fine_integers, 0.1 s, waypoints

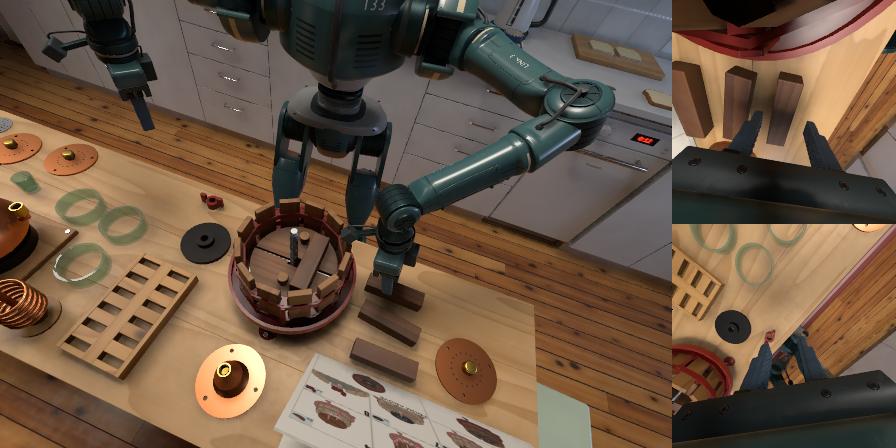R 329 -339 243, 1 -3 -100, -73 -69 1, 34. L 462 214 72, 5 21 -98, -98 20 0, 54. Base. Camera 796 91 653, -60 -2 -80, -18 98 11
32869,-33927,24303,28659,-12316,242,3398,46216,21394,7194,-18718,23026,1967,5436,0,0,0

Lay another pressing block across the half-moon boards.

32963,-33888,24395,28780,-12258,173,3398,46212,21377,7020,-18752,23012,1940,5436,11,6,-5
